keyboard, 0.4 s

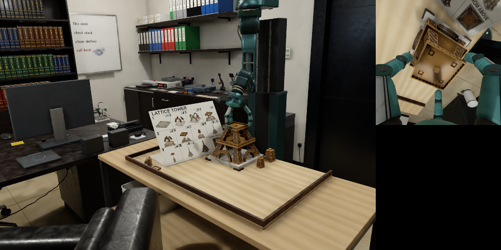R 229 388 1416, 0 100 1, 74 -1 67, 119, tips 0 -68 153, 59 34 152, -59 34 153. Base. Camera 594, -1 26 96, 100 4 0

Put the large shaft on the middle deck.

> r20
